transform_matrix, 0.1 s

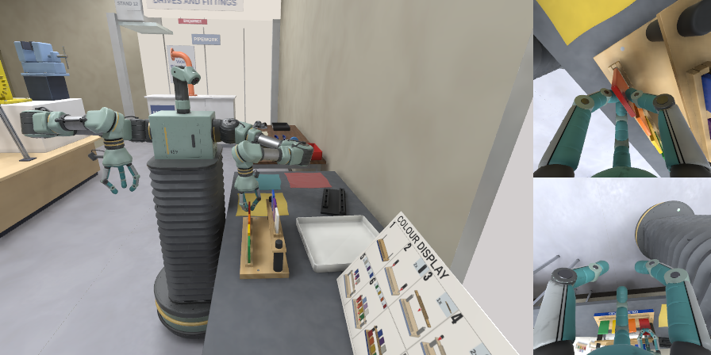R 401 -150 229, 0 1 -100, -79 61 0, 44, tips 0 -30 146, 26 15 147, -26 15 146. L 342 301 105, -1 6 -100, 0 100 6, 5, tips 0 14 147, 8 -5 145, -7 -5 145. Base. Camera 1294 307 617, -93 7 -37, 7 100 1
right matrix: -0.614 -0.789 0.002 0.401 -0.789 0.614 0.009 -0.150 -0.008 0.004 -1.000 0.229; gripper: 0.044; thumb: 0.000 -0.030 0.146; index: 0.026 0.015 0.147; middle: -0.026 0.015 0.146
left matrix: -1.000 0.000 -0.010 0.342 -0.001 0.998 0.056 0.301 0.010 0.056 -0.998 0.105; gripper: 0.005; thumb: 0.000 0.014 0.147; index: 0.008 -0.005 0.145; middle: -0.007 -0.005 0.145
base: 0.000 0.000 0.000

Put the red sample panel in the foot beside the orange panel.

right matrix: -0.614 -0.789 0.002 0.401 -0.789 0.614 0.008 -0.150 -0.008 0.003 -1.000 0.230; index: 0.025 0.015 0.147; middle: -0.027 0.016 0.146
left matrix: -1.000 -0.001 -0.007 0.343 -0.001 0.999 0.055 0.300 0.007 0.055 -0.998 0.100; gripper: 0.000; thumb: 0.000 -0.002 0.138; index: 0.005 0.005 0.141; middle: -0.003 0.006 0.140
